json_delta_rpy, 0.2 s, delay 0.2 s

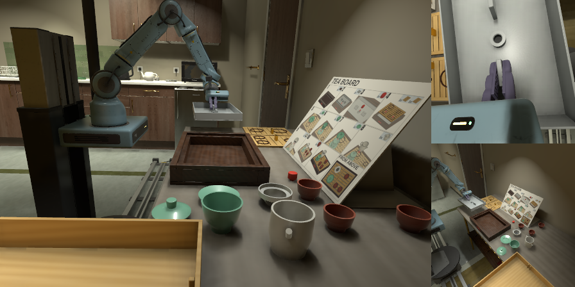R 517 7 934, 6 -76 -65, -100 -8 1, 7. Base. Camera 486 -1133 1098, 4 96 -28, 100 -3 3

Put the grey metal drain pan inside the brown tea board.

{"arm": {"position": {"x": -0.2, "y": -0.4, "z": 9.7}, "grip": 0.00}}
